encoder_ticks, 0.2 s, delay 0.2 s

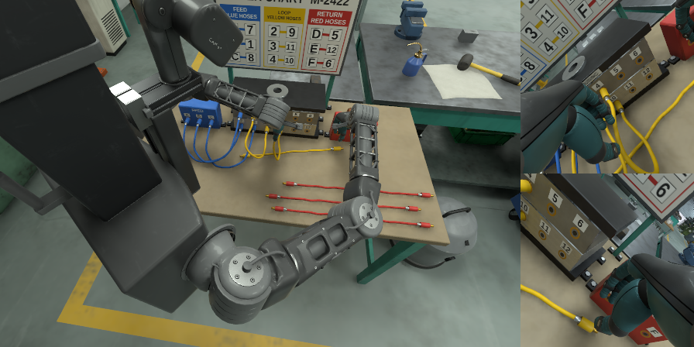R joints 70 19 -62 57 69 -59 -17, 727 -82 918, 6 -3 -100, 69 72 2, 28, tips 15 25 125, 24 68 125, 6 68 125, -10 41 66. L joints 83 25 -86 107 49 -110 105, 521 76 965, -2 8 -100, -84 -54 -2, 28, tips 15 -25 124, 24 -68 125, 7 -68 125, -10 -40 66. Torso joints 306. Base. Camera -5 -341 1652, 42 40 -82, 69 -73 0
2845,2260,1341,2700,2834,1382,1859,28,15,25,125,24,68,125,6,68,125,-10,41,66,2993,2336,1070,3261,2606,795,3245,28,15,-25,124,24,-68,125,7,-68,125,-10,-40,66,306,0,0,2048

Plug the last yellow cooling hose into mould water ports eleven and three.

2796,2237,1342,2644,2829,1442,1806,28,15,25,125,24,69,125,6,69,125,-10,41,66,2992,2337,1070,3262,2605,796,3244,28,15,-25,124,24,-68,125,7,-68,125,-10,-41,66,306,0,0,2048
